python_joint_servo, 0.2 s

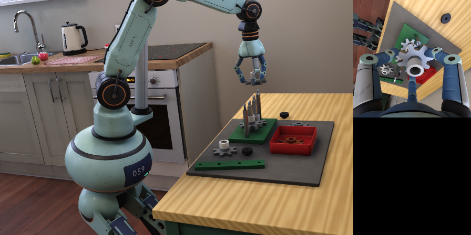R joints -50 17 91 -9 64 40, 323 375 202, 0 1 -100, 97 23 0, 60, tips 0 -40 147, 32 19 146, -32 19 146. Torso joints 161. Base. Camera 1054 -973 587, -61 73 -31, 79 60 -12
arm.servo_j([-0.872, 0.303, 1.593, -0.162, 1.117, 0.701])
arm.gripper.move(0.060)
arm.move_thumb(0.000, -0.040, 0.147)
arm.move_index(0.032, 0.019, 0.146)
arm.move_middle(-0.032, 0.019, 0.146)
torso.move(0.161)
base.move(0.000, 0.000, 0.000)

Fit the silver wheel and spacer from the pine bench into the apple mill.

arm.servo_j([-0.814, 0.271, 1.668, -0.162, 1.071, 0.651])
arm.gripper.move(0.045)
arm.move_thumb(0.000, -0.026, 0.143)
arm.move_index(0.026, 0.008, 0.144)
arm.move_middle(-0.027, 0.009, 0.144)
